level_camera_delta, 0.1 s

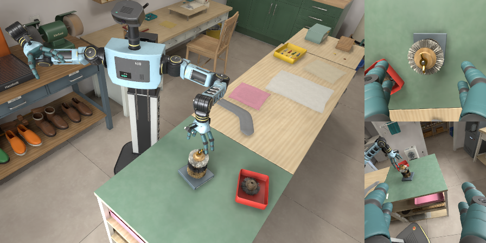R -548 653 1015, 72 44 -54, -68 25 -69, 112, tips 19 -66 131, 19 66 131, -19 66 131, -19 -66 131. L 147 914 840, 4 99 -14, -61 13 78, 112, tips 19 64 131, 19 -66 131, -19 -65 131, -19 65 131. Base. Camera 1158, 5 68 73, 100 -7 0

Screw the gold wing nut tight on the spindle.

R500500501500500500500 L490479538480500495500t500502500i500500499m500499500r500500500
